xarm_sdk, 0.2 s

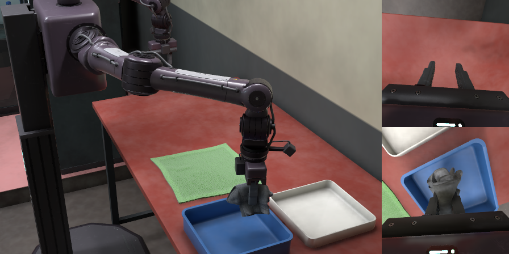R 357 -697 929, 0 1 -100, -33 -94 -1, 20. L 452 266 937, 0 0 -100, 100 0 0, 41. Base. Camera -182 -1650 1693, 32 83 -46, 93 -37 -2
right.set_servo_cartesian([357.3, -697.0, 929.0, -179.5, 0.3, -19.3])
right.set_gripper_position(155)
left.set_servo_cartesian([451.6, 266.4, 937.1, 179.9, 0.2, 89.9])
left.set_gripper_position(313)
base.move(0.0, 0.0, 0.0)

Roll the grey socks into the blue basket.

right.set_servo_cartesian([332.7, -713.3, 925.4, -180.0, 0.1, -19.3])
right.set_gripper_position(83)
left.set_servo_cartesian([451.3, 266.8, 937.1, 179.9, 0.3, 89.9])
base.move(0.2, 0.0, 0.0)
